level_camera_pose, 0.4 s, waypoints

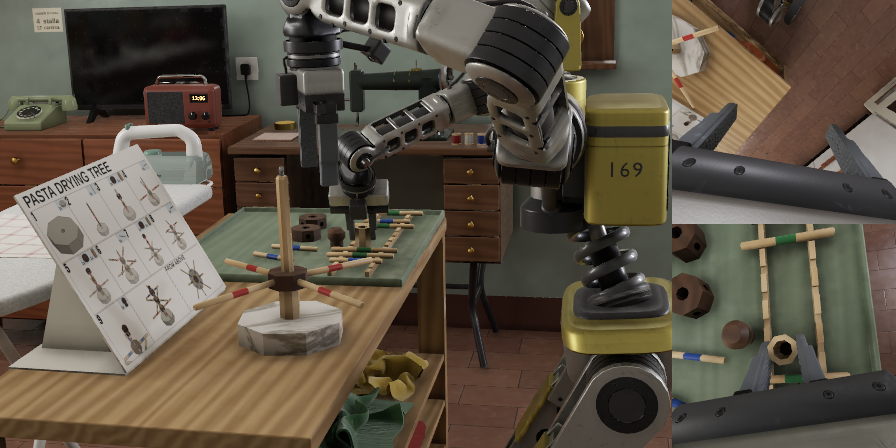R 30 546 2128, 5 87 50, 99 0 -11, 29. L -31 255 1327, 0 100 0, 22 0 -98, 110. Base. Camera 1391, -1 24 97, 100 4 0
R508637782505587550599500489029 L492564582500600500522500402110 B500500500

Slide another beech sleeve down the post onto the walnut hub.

R508632781505587549600500490000
